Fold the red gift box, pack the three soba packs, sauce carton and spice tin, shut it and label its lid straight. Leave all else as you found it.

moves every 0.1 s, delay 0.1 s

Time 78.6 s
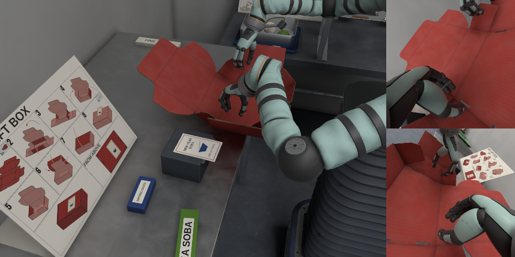C542 R542661513505600497430501429024t513522604i518558605m504560605e620631560 L528669459504600500569497428029t513482604i517440605m504440605e552627368

R497495507499493499500i500502500 L491491496501517498500t500495499i500504499m500502499
R497495507499493499500 L491491497501517498500t500502501i500498501m500499501
R497496507499493499500 L491492497501517498500m500499500
R497496507499493499500 L491492497501518498500i500498500
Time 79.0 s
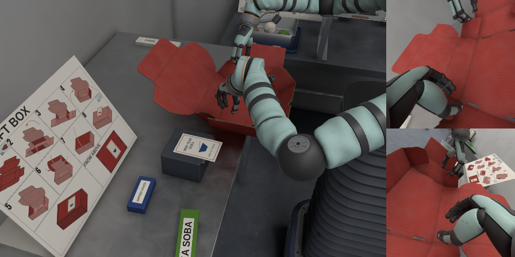C542 R541660516506600496437501422028t513519604i518559605m504559605e618630560 L524666458507600500551497414026t513480604i517441605m504441605e551622366

R497496507499493499500 L491492497501518498500
R497496507500493498500 L491492497501517498500
R497495507500493498500 L491492496501517498500
R498495508499493499500 L491492496501517498500
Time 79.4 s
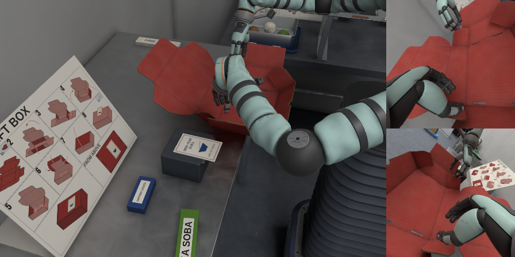C542 R539659519509599496446502416028t513519604i518560605m504559605e614627559 L520663457510600499526497404028t513481605i517440605m504441605e550620368

R497495508499493499500 L491492497501518498500
R497496507499493499500 L491491498501518498500
R497496507499493499500 L491491497500517499500
R497496507499493499500 L492492497500517499500
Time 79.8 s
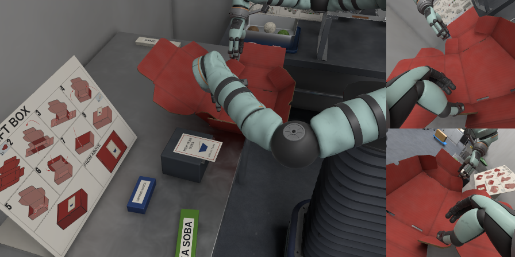C542 R537658522512599495456500410028t513519604i518560605m504559605e611625557 L516660456513599498500498400028t513481605i517440605m504441605e548619374

R497495507500493499500 L492492497501517498500
R498496507500493498500 L492492497501517498500
R498496506499494499500 L492492497501516499500
R499497504500496500500 L495494498500510499500
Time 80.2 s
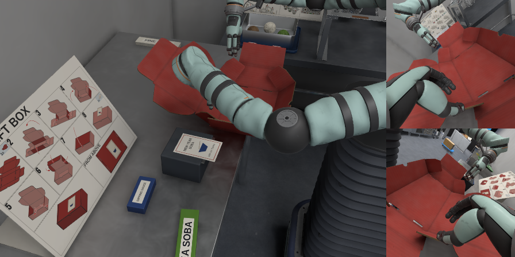C542 R536657526514599495466500406028t513519604i518560605m504560605e606622555 L512657455515599496474500404028t513481605i517440605m504441605e546616382

hold
R501498499500500500500
L502499499500500501500
hold
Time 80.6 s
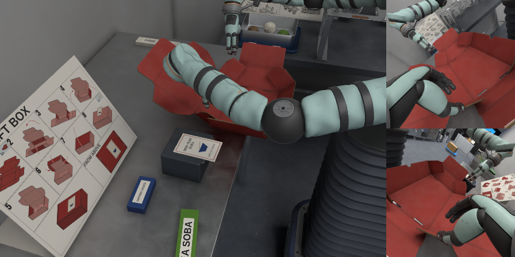C542 R535656527515599495468500405028t513519604i518560605m504560605e606622555 L511656455515599495468500405028t513481605i517440605m504441605e545616384

R501501499 L501501499
R502513499 L503512500
R503524498 L505524501
R503524498 L505524500
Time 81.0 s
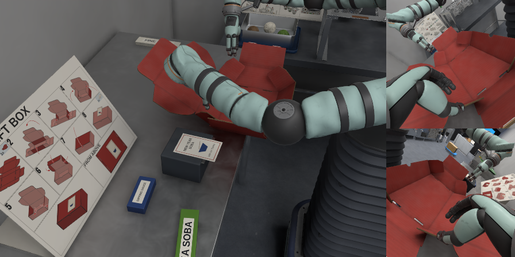C542 R536661526515599495468500405028t513519604i518560605m504560605e606625554 L511660455515599495468500405028t513481605i517440605m504441605e546619384

R504521498 L505520499
R504518498 L505518498
R504516498 L504516498
R503509499 L503510499
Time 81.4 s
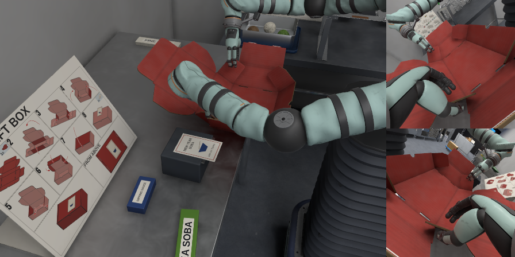C542 R537670526515599495468500405028t513519604i518560605m504560605e608630552 L513670455515599495468500405028t513481605i517440605m504441605e548624384

hold
hold
R501498499 L501498499
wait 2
Rt500505500i500496500m500496500 Lt500494500i500504500m500504500
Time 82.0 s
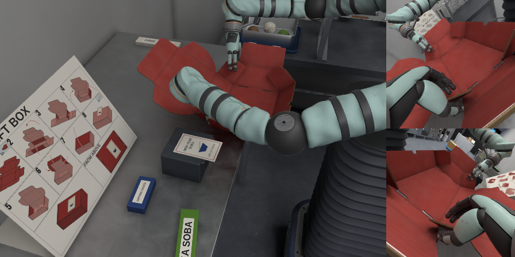C542 R537672526515599495468500405028t513519604i518560605m504560605e608630552 L513672454515599495468500405028t513481605i517440605m504441605e548624384

hold
Rt500505500i500496500m500496500 Li500504500m500504500
Rt500504500i500496500m500496500 Lt500495500i500504500m500504500
Rt499504500i500496500m500496500 Lt500496500i500504500m500504500
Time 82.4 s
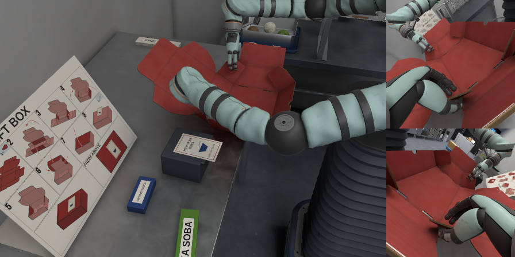C542 R537672526515599495468500405018t513524604i518555605m504555605e608630552 L513672454515599495468500405017t513475605i517445605m504445605e548624384

Rt499504500i500496500m500496500 Lt500496500i500504500m500504500
Rt500504500i500496500m500496500 Lt500495500i500504500m500504500
Rt500504500i500496500m500496500 Lt500495500i500504500m500504500
Rt500504500i500496500m500496500 Lt500495500i500505500m500505500
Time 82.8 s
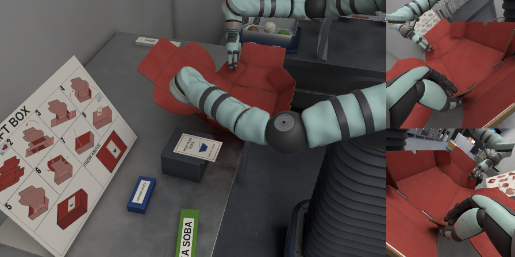C542 R537672526515599495468500405008t513529605i518550605m504550605e608630552 L513672454515599495468500405008t513470605i517450605m504450605e548624384

Rt500504500i500496500m500495500 Lt500500499i500505500m500499500
Rt500499500i500496500m499500500 Lt500501499i500505500m500500499
Ri500495500m500500499 Li500505500
Ri500495500 Lt501491498i500504498m500504499
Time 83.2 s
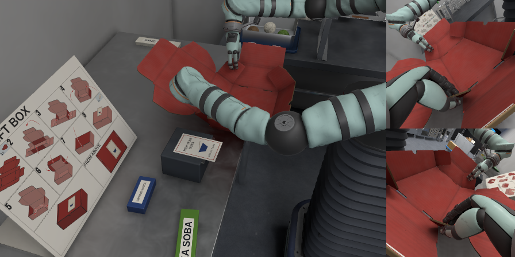C542 R537672526515599495468500405006t512529605i518545605m503550606e608630552 L513672454515599495468500405006t513471604i518455606m504449605e548624384

Rt502517494i499492496m500493497 Lt503475490i499513493m500509497
Rt504532485i499484490m500488495 Lt505463479i498521487m500513494
Rt506539475i498477484m501484492 Lt506464477i498523485m501516492
Rt507536477m501483491 Lm501517491
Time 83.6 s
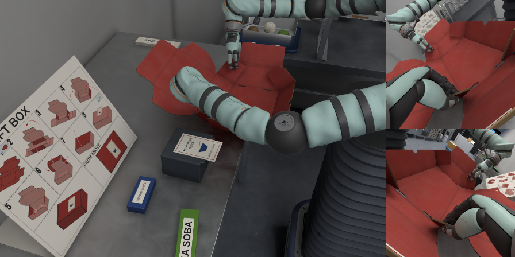C542 R537672525514599494468499405000t510534603i517543604m502550605e608630552 L513672455515599496468501405000t512465603i518456605m504449605e548624384

Rt508534478i499478486m503482491 L500499498499499500500t507467478i498524485
Lm496515492
hold
hold
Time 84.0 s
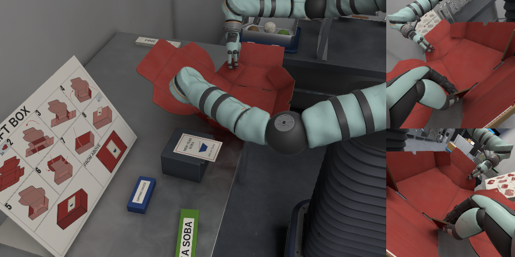C542 R537672525514599493468498405000t510534603i517543604m502549605e608630552 L513672455515599496469501405000t512464603i518456605m509451605e548624384

R501499497 L503498502
R500498492 L506497506
R500497490 L507496509
R500497489 L507497510
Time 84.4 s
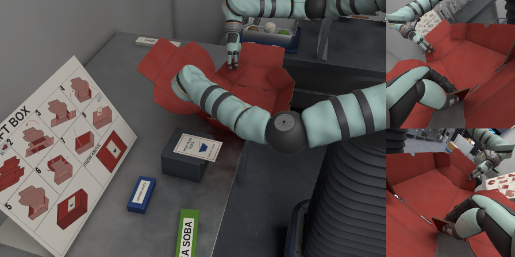C542 R537671522514599494468499405000t511534603i517543604m501547605e608630551 L515671457515599496469501405000t512464603i518456604m508453604e548624385

R499498488 L507498510
R499500488500500499500t506528484i499481489m503489493 L507500509t507467478
R501503489500500498500t505525487i499482490m503491495 L507503507499501499500
R502506492500500498500t505528484i499478487m502490494 L506506505499501497500
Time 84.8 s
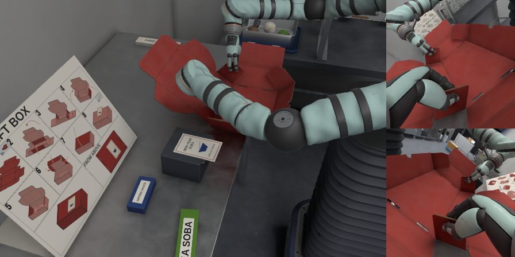C542 R536671517516599495468500405000t513535603i517545605m504545604e606631550 L518671461515599495468500405000t515464603i518455605m508454604e548624388

R502510496499499497500t505531481i499475485m500489494 L504510502499500496500t505469479i498526484
R502514498498499495500t504532480i499474484 L502514499498500495500
R500518500498500494500m499490494 L499518499498500495500
R497520503499500493500t503533478i499475485 L496520499497500494500t502469479i498525485m497509496
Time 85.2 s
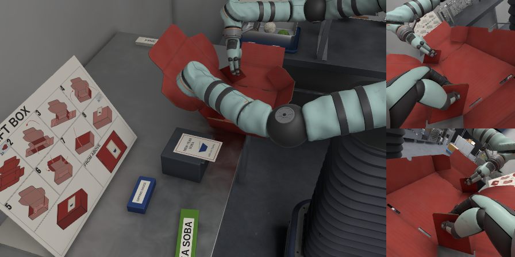C542 R538674515521597492468499405000t518537602i517546605m506544603e604631547 L520674462522597494468501405000t520462602i518454605m507455603e549625392

R496521505499500493500m498490495 L494521499497500494500
R495520505499500494500 L493520499497500495500
R497515505t497527481 L494515498
L497507497498499499500
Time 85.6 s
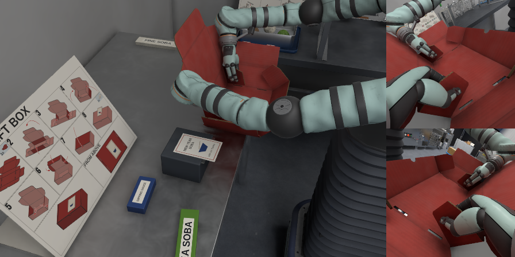C542 R536679516528595489469499405000t524541600i517548606m505545604e600631542 L519679463529595492468502405000t524458600i517451606m505455603e550626400

R501506503501501499500
hold
hold
hold
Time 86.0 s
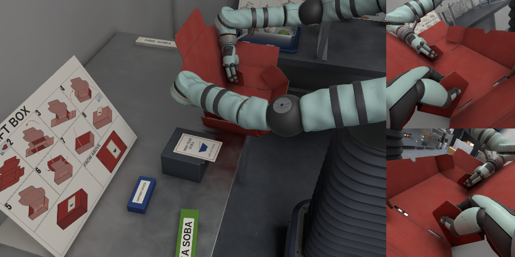C542 R536679516528595489468498405000t524541601i517548606m505545604e600631542 L519679463529595492468502405000t524458600i517451606m505455603e550626400

R500500504503500503500 L497500497500500505500
R499495506504500508500 L495495496501499510500
R497493507504500509500 L494492496502499511500e497497478
R495492508504500509500 L492492496503499510500t496474482m499510494e497495486
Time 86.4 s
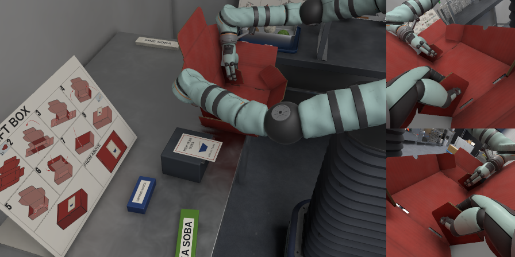C542 R534677518517598494469499405000t522541601i517548606m505546605e603632546 L515677463517598495468500405000t523458600i517451606m505453605e549626392

R494493508504501508500m499487492 L490493497503499508500e499497495
R493495508503501507500 L489495498502499507500m500513492
R491496508503501506500 L488497499501500506500
R489498508503501505500 L487498499500500505500
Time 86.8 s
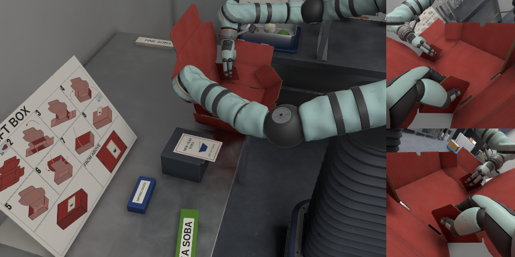C542 R530676521508600497469499405000t522541601i517549606m505548606e604631547 L511676463508600498468501405000t522459601i517451606m500453605e549625392

R488498508502501503500m499484490 L486498500500499504500
R489498507502501503500 L486499501501498503500
R489498506 L487499500500499503500
R490499506 L488499500
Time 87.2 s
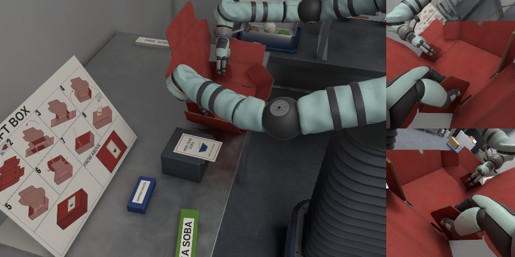C542 R525676523504600498469499405000t521540601i517549606m504549606e600629544 L505676464505600499468501405000t521459601i517451606m500453605e548623397

R494498505501501501500
L498499498
Rt501528480i499472484 Lt499473481m504514491
hold
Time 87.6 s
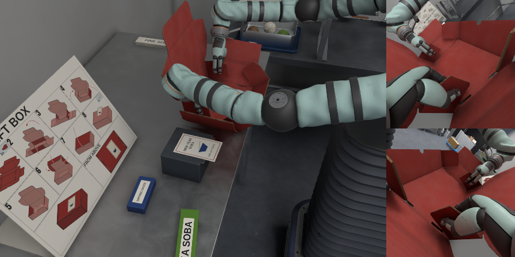C542 R523676524504600498469499405000t520540601i517549606m504549606e598628542 L503676465504600499468500405000t521459601i517451606m501452605e548622400

R502499501501501501500 L501499497500498501500
R505500498502501503500 L505500497501498503500
R509500494503500505500 L510500496501499506500
R511501492503500506500 L513501495501499506500
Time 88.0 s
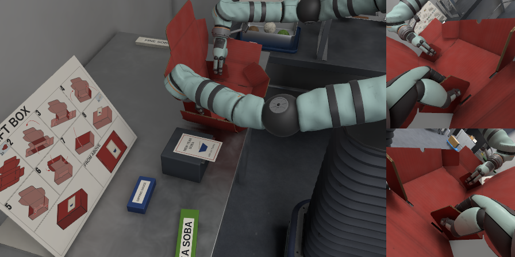C542 R524676523500600500470500405000t521540601i517548606m504548606e601631545 L505676465500600500468500405000t522459601i517451606m503453604e548624394

R511501493502500506500 L514501495502499506500
R512502494502501506500 L513502496502499506500
R512503496502501505500 L512503496502499506500
R511503497502500505500 L511503495501499505500
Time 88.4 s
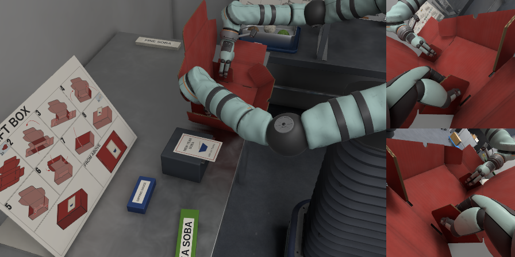C542 R528677520491600503470500405000t522540601i517548606m504546605e609635549 L510677464491599503469500405000t522459601i517451606m503453604e550628384

R511503497502500505500 L510504495501499505500
R509503498502501504500 L508504496501499504500
R506504499501501503500 L507504496501500503500
R504505499 L504505497501500503500
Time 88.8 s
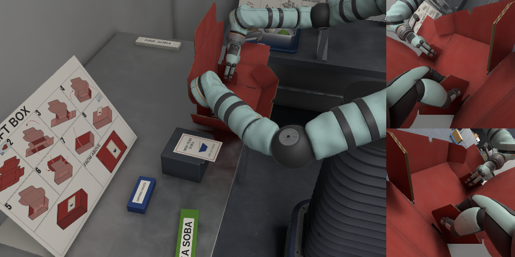C542 R531679519485599505470500405000t522541601i517548606m504546605e614639550 L514679463485599505469500405000t522459601i517451606m503453604e552631379

R503505500501501502500 L502505498
L501503498t499473480i499528484
R502500501
hold
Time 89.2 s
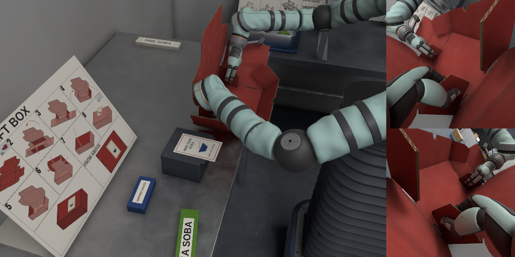C542 R532681518483598505470500405000t522541601i517548606m504546605e615640550 L514681463484598506469501405000t522458600i517451606m503454604e552632379

hold
R501498499500500500500
hold
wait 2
Rt500524484i499476488m500488492 L500501498
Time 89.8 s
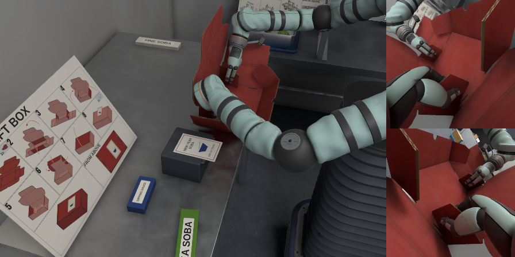C542 R532681518483598505470499404000t522541601i517548606m504546605e615640550 L514681463484598506469501405000t522458600i517451606m503454604e552632379

Rt500511495i500490496m500495497
Rt499500500i500501500m499500500 L500502497
R501498501500501499500t499499500m498501500 L500503497
R503497500498501493500t499498500i499501500m499501500
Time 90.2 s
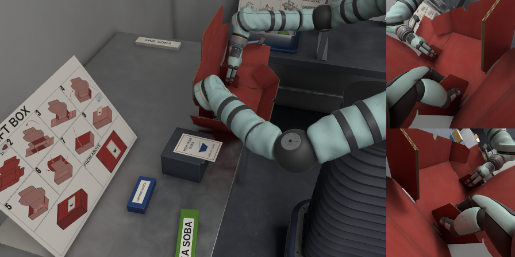C542 R532681518484599505470500405000t523539601i517551606m504548606e615640550 L514681463483598506469501405000t523458600i517451606m503454604e553632379

R505495498496500486500t499498500i500501499m500501499
R506493496495500483500t499495500i500503499m500503499
R507493496495500483500t495491502i500503499m500505499
R505495497497500490500t493490503i501502499m499505500
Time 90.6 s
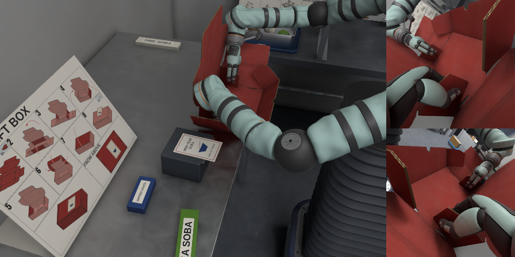C542 R535679517507600498470500405007t521534602i517555606m504553605e609635549 L514681463484598506469501405000t523458600i516451606m503455603e553632379

Rt493492502m499504500
R501498499500500499500t495495501m499501500
Rm500499500 Lt499475482m501510494
Rt498498500i500497499m500498500
